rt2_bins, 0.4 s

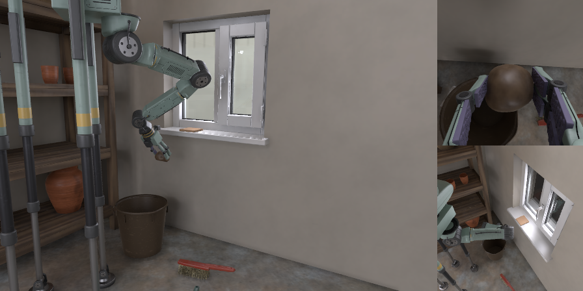R 404 404 526, 46 38 -80, 72 -69 9, 61. Camera 236 -1192 873, 28 94 -18, 96 -28 2

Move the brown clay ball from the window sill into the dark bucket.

0 77 130 68 98 170 153 134
